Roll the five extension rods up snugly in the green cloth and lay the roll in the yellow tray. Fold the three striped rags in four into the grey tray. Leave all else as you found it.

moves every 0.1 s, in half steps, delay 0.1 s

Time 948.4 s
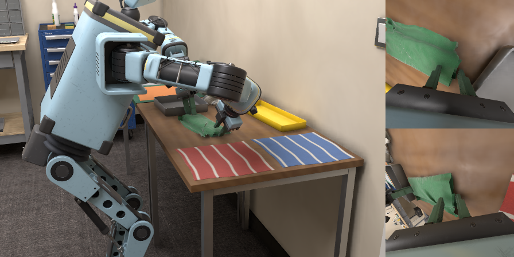C520 R522645650469577556538564433029e520574550 L496646700519592466455539580040e456566784

R498500504 L502498496492500496500
R498500507 L502498496493500495500
R498498507 L502498496492500493500
R498498504 L502498496491500495500
R497498505 L502498496492500496500
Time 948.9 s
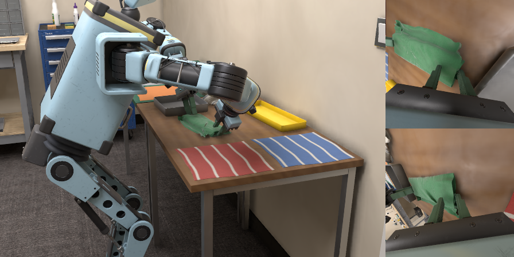C520 R521644651469577556538564433029e521574551 L497646699523588459457547577040e452568786

R497500505 L502498496492500496497
R497500505 L502498496492500496500
R497500505 L503498498492500496500
L502498496492500496500
R498498504 L502500496495500497500
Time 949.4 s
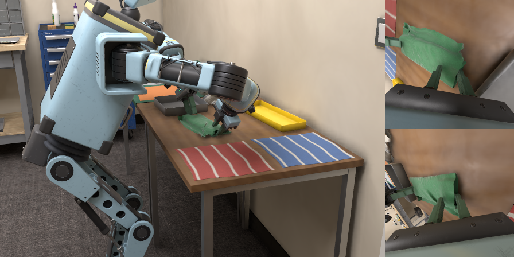C520 R520644653469577556538564433029e521574552 L498645698526584453459554573037e449570787

L500500497495500497500
L502498499
R500500500
hold
hold
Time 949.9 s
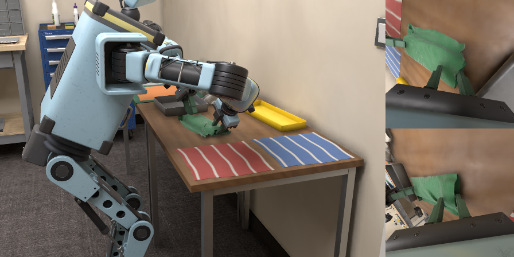C520 R520644653469577556538564433029e522574552 L498645698528582450460557572037e448570788

R498502504501500502497 L500502497499500498493
R496504508 L502504496499500498479
R498504504500500500490 L499504498
R502502499500500500490 L497502505500500500490
R503500495500500500492 L496502508498500501492
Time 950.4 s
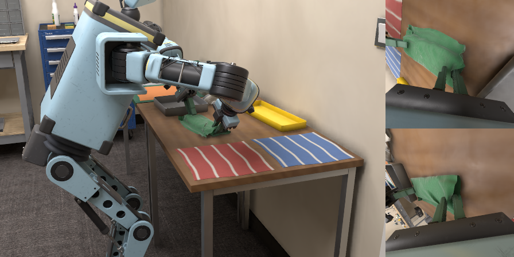C520 R520645654468577556538564433016e522574553 L498646698529582450460558571011e448571788

R503498495500500500492 L496500508500500500494
R503498495500500500493 L495500507
R502500496 L497502505
hold
hold
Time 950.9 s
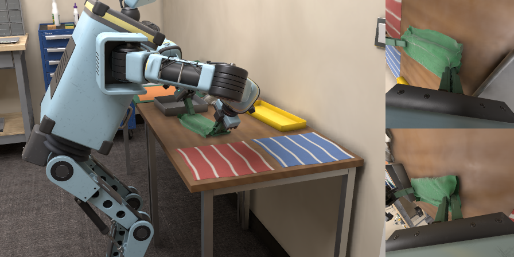C520 R520644653468576556538564433009e521574552 L497646699529581450460558571003e446571789

hold
hold
hold
R503498498496500498500e504486505 L498498501502498503500
R503496498492500496500 L498496501505498503500
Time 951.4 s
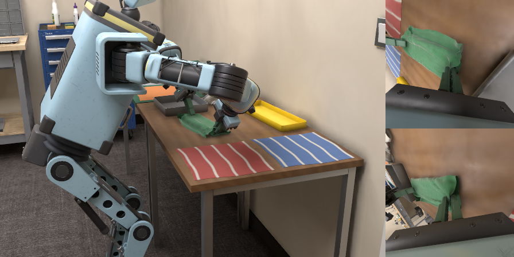C520 R521644653469577556538564433009e522574552 L497645699528582450460557571003e447571789

R502490499488500494500 L498492501509500505500
R500488497484500492500 L498490501511500507500
R503490498485500491500 L498488501509500505500
R503494498488500494500 L498492501507500505500
hold
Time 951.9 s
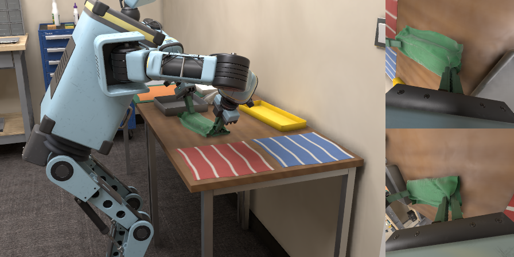C520 R521642653473584547541554426009e524567556 L497643699525586456457551575003e450568787

hold
hold
hold
hold
hold
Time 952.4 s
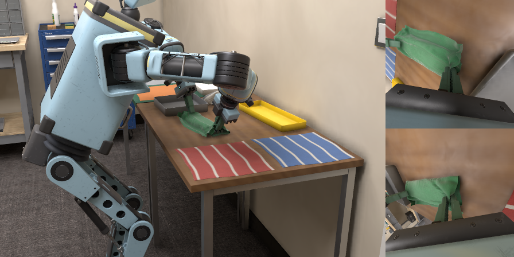C520 R521642653473585546541553426009e524567557 L497643699524586456457550575003e450567787

R498500501499500498504 L498500501503500500500
R498502504499500498517
R498500501498498497500 L500500500503500500500
R502496496493500495500 L500502497504500502500e515490490
R502494493489500493500 L502502496504500502500
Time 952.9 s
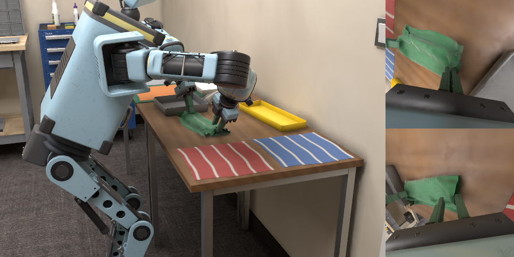C520 R521642653475586544542551425026e524566558 L497643699524588458456548576003e452567786

R502494496487500493500 L502502496504500502500
R499496498487500493500 L502502499504500502500
R500496500487500493500 L502502499504500502500
R499498498487500493500 L500502497504500502500
R499496498487500493500e508474529 L500502497504500502500
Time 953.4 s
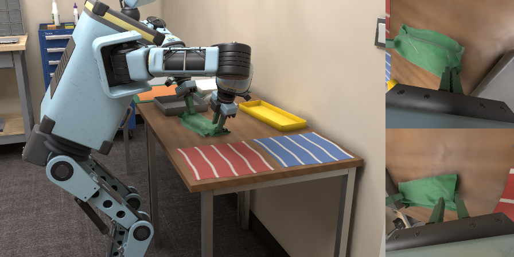C520 R521641652482592533545538419026e526560563 L497644698522590461456545578003e455566784

R499498498487500493500 L500500497504500502500
R497498500487500493500 L499500498504500502500
R497500502487500493500 L500500497504500502500
R497500502487500493500 L500500497504500502500
R495502507487500493500 L502500499504500502500
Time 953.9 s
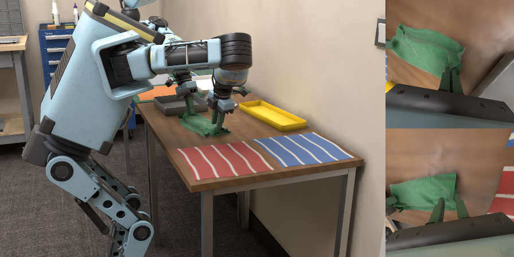C520 R520640652488597522548525416026e528555570 L497644697520591465455541579003e458565783

R492502509487500493500 L502500499504500502500
R491502512487500493500 L500500497505500503500
R491502512487500493500
R491502512487500493500 L500500497504500502500
R491502512487500493500 L500502500504500502500
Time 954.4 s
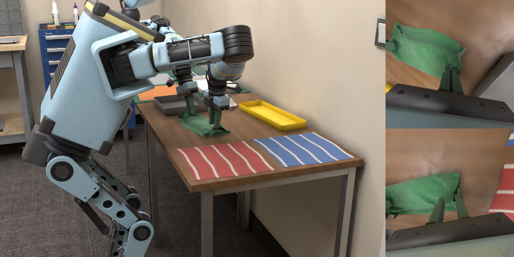C520 R518641655495599509549511413026e530551582 L497644697518593468454537581003e460564781

R493506508487500493500 L500500500504500502500
R495510507488500494500 L499500498504500502500
R497510505492498496500 L500500497
R497508502495498497500 L500500497501500502500
hold
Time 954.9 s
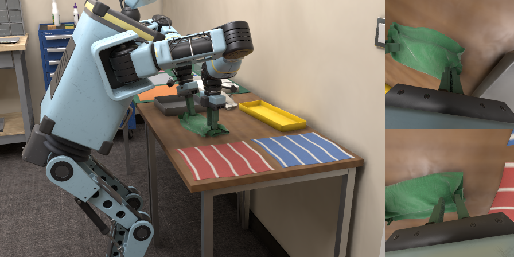C520 R517643657500600500550500413026e530551591 L497644696517594471454534582003e462563779

L500500500
R500500500
hold
R500502500
R500506500500502500500
R501508502
R500506503
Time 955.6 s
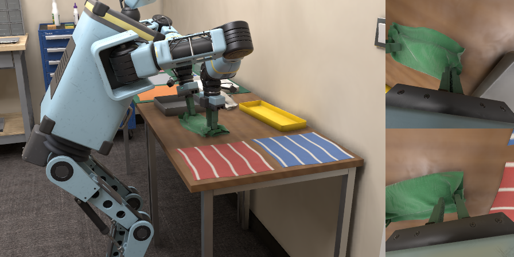C520 R516644657500600500549500413026e530551591 L497644696517594471453534582003e462563779

hold
hold
hold
hold
R500502500
hold
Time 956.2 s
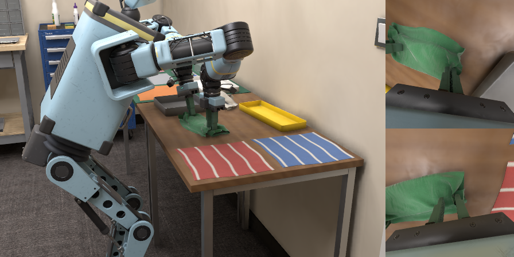C520 R516644657500600500549500413026e530552592 L497644696517594471453534582003e462563779

R500504500
R500504500
R500504500498500501494
R500504500
hold
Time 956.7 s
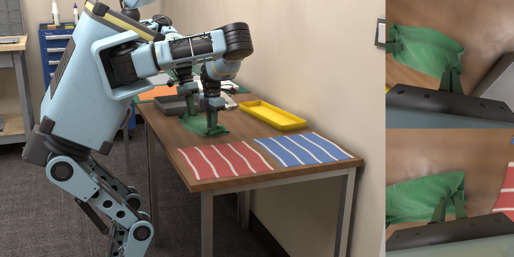C520 R516645657500600499549499413020e530552592 L497644696517594471453534582003e462563779

hold
R500504500500500500495
hold
hold
hold
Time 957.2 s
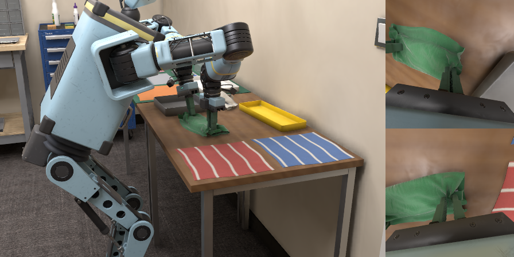C520 R516645657500600499549500413015e530552592 L497644696517594471453534582003e462563779

R500504500500500500495
R498504501
hold
hold
R500502500501500502496
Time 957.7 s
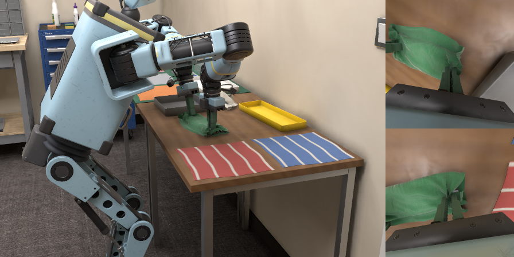C520 R516645658500600499549499413011e530552592 L497644696517594471453534582003e462563779

hold
R500504500
hold
R498504501500500500495
hold
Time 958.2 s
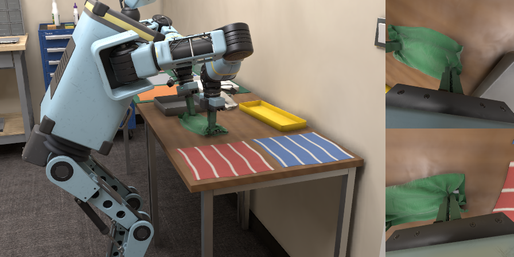C520 R516645658500600500549500413002e530552592 L497644696517594471454534582003e462563779

hold
hold
hold
hold
R500502500
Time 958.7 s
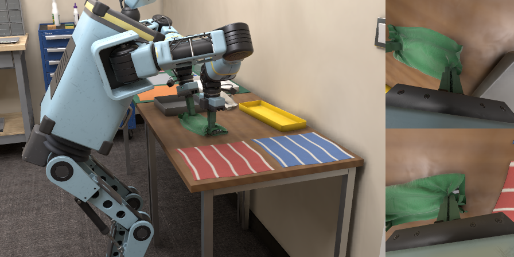C520 R516645658500600500549500413002e530552592 L497644696517594471453534582003e462563779

hold
R500504500
hold
hold
R500500500
R501498502 L500500500503500500500
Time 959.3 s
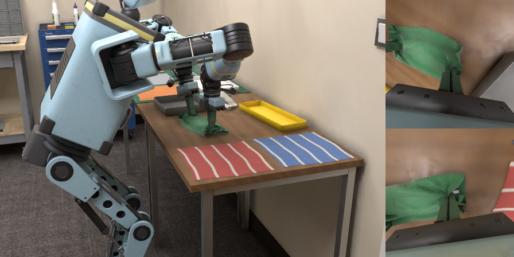C520 R516645658499600500549500413002e530552592 L497644696517594471453534582003e462563779

R504494502 L501498502504500502500
R504490502 L503496500504500502500
R504486502 L503494500505500503500
R506486501499500498500 L501494502505502503500
R507486502 L502492503504502502500
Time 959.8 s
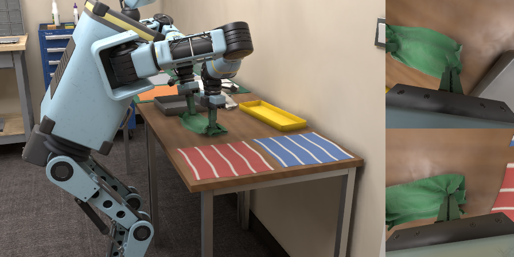C520 R517642658500600500549500413002e530551591 L498643697514596475453529584003e464561778

R507486502 L504490502504500502500
R507486505 L504488502
R505488503 L504488502
R505492503 L504488502
R504496502 L504490502
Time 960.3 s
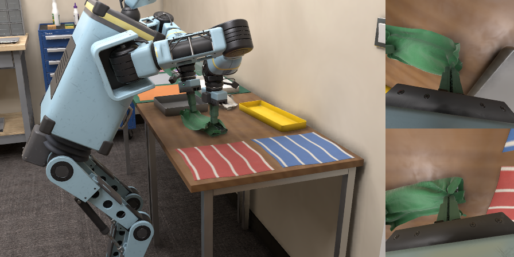C520 R519639659500600500549500413002e530549591 L499640697514596477453527584003e465559777

R503498500
hold
hold
hold
hold
